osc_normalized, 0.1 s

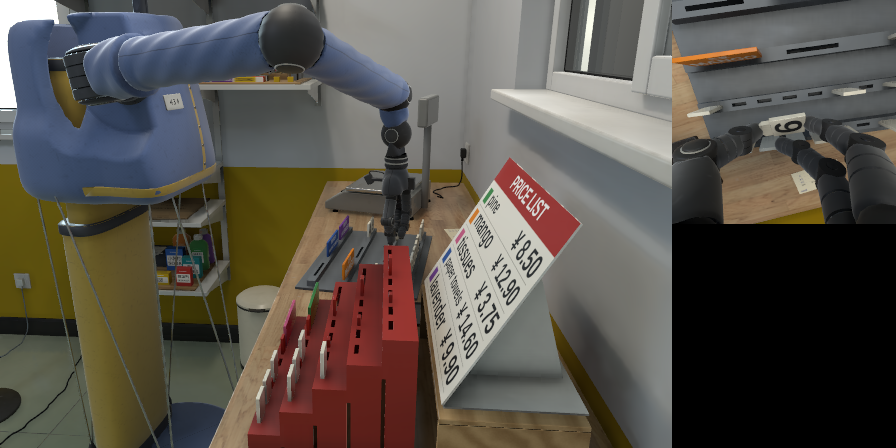R 758 -10 116, 2 3 -100, 18 98 4, 33, tips 0 -39 176, 15 34 178, -15 -1 174. Base. Camera 950 -1421 586, -23 92 -30, 97 24 -1

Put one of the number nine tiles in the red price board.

[-0.002, 0.002, 0.005, 0.000, 0.000, 0.000, 0.75, 0.000, 0.000, 0.000, 0.000, 0.000, 0.000, 0.000, 0.000, 0.000, 0.000, 0.000, 0.000]
